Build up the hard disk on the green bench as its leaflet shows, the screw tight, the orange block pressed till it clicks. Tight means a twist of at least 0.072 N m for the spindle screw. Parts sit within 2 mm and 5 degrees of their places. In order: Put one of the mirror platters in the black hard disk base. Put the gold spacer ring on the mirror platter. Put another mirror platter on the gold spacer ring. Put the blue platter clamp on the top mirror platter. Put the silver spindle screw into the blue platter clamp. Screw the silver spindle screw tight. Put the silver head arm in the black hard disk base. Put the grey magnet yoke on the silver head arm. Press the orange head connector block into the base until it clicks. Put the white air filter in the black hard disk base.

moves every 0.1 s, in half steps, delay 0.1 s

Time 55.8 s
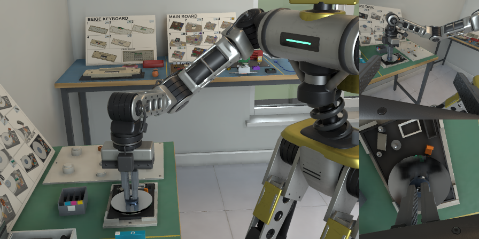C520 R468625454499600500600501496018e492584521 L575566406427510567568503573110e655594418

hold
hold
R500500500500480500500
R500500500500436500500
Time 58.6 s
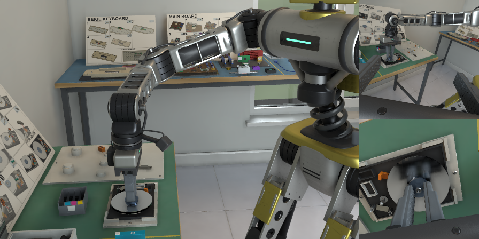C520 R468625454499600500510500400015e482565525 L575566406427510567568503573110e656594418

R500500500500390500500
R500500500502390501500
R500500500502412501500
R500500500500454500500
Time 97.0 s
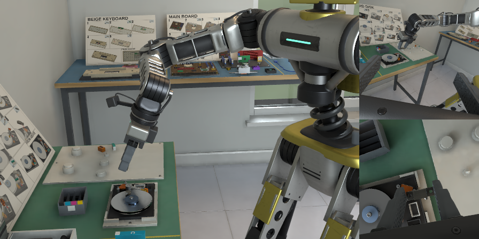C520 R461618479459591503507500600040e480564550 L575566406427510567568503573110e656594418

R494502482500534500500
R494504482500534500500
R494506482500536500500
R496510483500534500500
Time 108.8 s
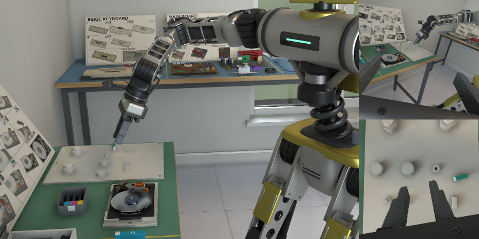C520 R450617522458590488473500596031e497552593 L575566406427510567568503573110e655594418

R466512579500490500500
R478530552500492500500
R489532526500496500503
R496516509
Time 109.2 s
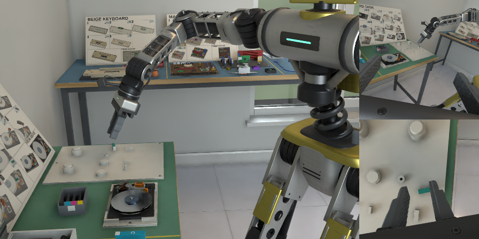C520 R444622537459590485466500594034e505547601 L575566406427510567568503573110e656594418

hold
hold
hold
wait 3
R499500497
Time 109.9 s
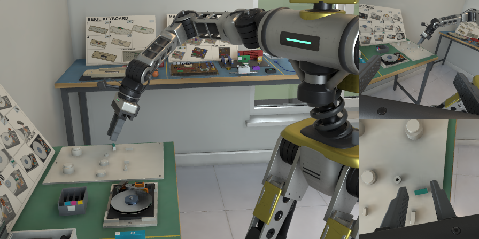C520 R443623537458590485466500594034e505547601 L575566406427510567568503573110e656594418

hold
hold
hold
R500520500501500498495
R502536501
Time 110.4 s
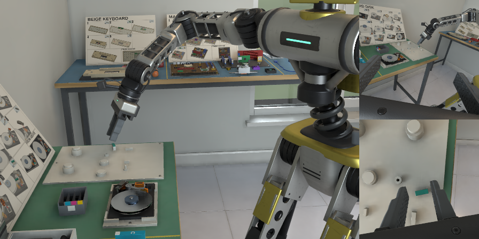C520 R443623537458590485466500594034e505548601 L575566406427510567568503573110e656594418

R502530501
R499512502
hold
hold
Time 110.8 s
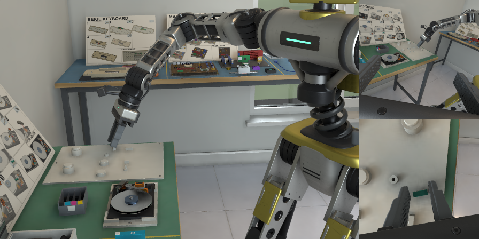C520 R443628537459590485466500594029e503549600 L575566406427510567568503573110e656594418

R500500500500500500485
hold
hold
hold
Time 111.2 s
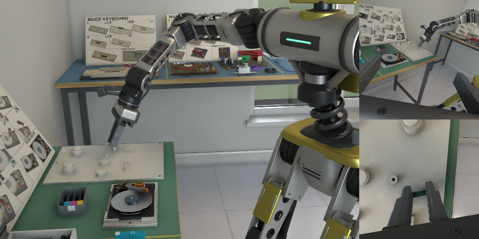C520 R443628537459590485466500594021e503549600 L575566406427510567568503573110e656594418

R500500500500500500492
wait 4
R502500501
hold
hold
hold
R500480500
R501458498
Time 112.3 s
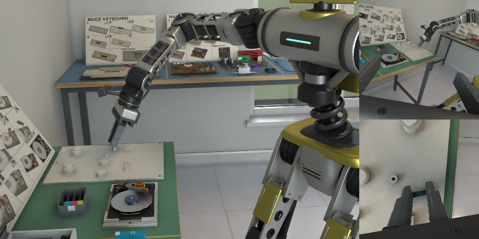C520 R444628537459590486466500594021e504549600 L575566406427510567568503573110e656594418

R504444491
R512446477500502500500
R526464448500508500500
R540484421500512500500
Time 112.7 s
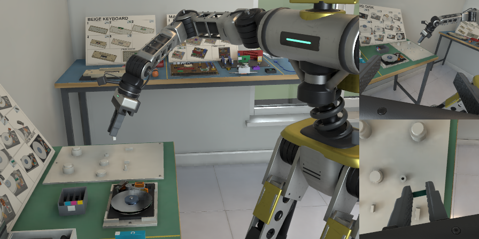C520 R445617535459590486467500594021e505547601 L575566406427510567568503573110e656594418

R544496408500512500500e448522449
R546500407500512500500e444526437
R546498407500512500500e444530426
R549502406500512500500
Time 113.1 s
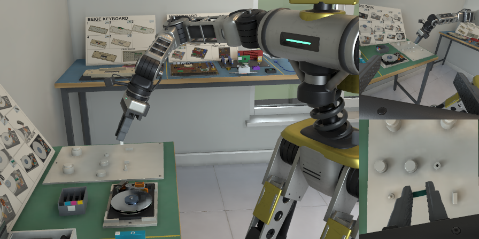C520 R455615514458590490477500597021e492554587 L575566406427510567568503573110e656594418

R547500405500512500500
R549500406500512500500
R549500406500512500500
R546502407500512500500
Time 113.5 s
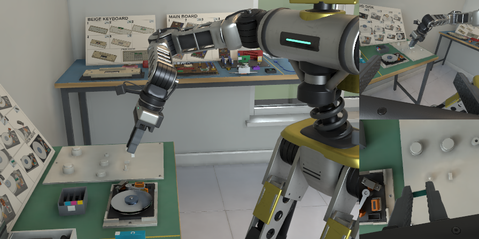C520 R464615496457590494485500599021e484560571 L575566406427510567568503573110e655594418

R545506408500512500500
R543512418498512499500e492518397
R530528445e500518433
R513540475500502500500
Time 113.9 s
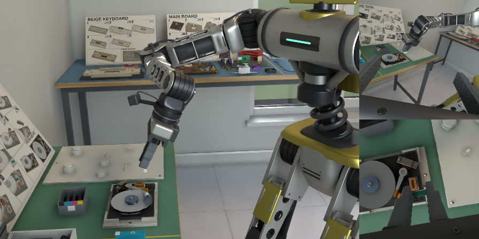C520 R475617475456590498495500600021e480567545 L575566406427510567568503573110e656594418

R503532493
hold
R500502500498500499500
hold
